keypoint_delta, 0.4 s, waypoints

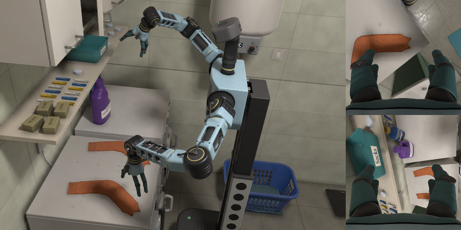R -168 671 1631, -44 83 33, 82 53 -24, 112, tips 19 -66 131, 19 66 131, -19 66 131, -19 -66 131. L -109 1082 1044, -2 100 1, 63 2 -77, 112, tips 19 66 131, 19 -66 131, -19 -66 131, -19 66 131. Base. Camera 2106, 3 56 83, 100 -6 0

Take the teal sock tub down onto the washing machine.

R502498500501502500501501497t500500500i500500500m500500500r500500500 L502499499500501501500500501i500500500m500500500 B532490516
